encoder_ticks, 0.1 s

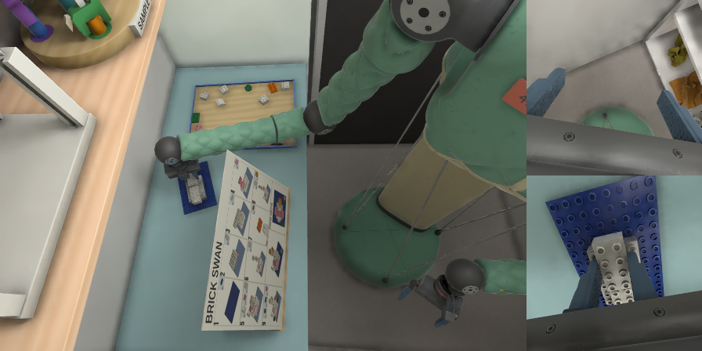R joints -3 18 37 93 17 -101 91, 481 -721 54, 0 0 -100, -81 58 0, 30. L joints -17 36 -46 121 -16 -66 61, 362 144 -11, 50 0 -86, 0 -100 0, 110. Torso joints 916. Base. Camera 595 -147 1049, -26 -33 -91, -62 77 -11
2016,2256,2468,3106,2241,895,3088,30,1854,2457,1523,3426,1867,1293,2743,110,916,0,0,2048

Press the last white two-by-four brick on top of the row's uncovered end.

2018,2254,2465,3101,2238,900,3088,1,1854,2457,1523,3426,1867,1293,2744,110,916,0,0,2048
